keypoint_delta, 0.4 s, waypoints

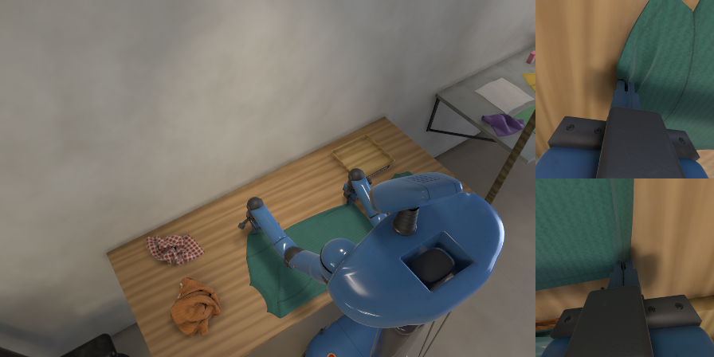R 370 1919 1431, -2 100 4, -53 -5 85, 6. L -122 1906 1262, -4 100 6, 52 8 -85, 3. Base. Camera 2741, -2 77 64, 100 3 0

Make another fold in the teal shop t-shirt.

R541465435464496554461479559 L588413356455484577461472566 B500500500
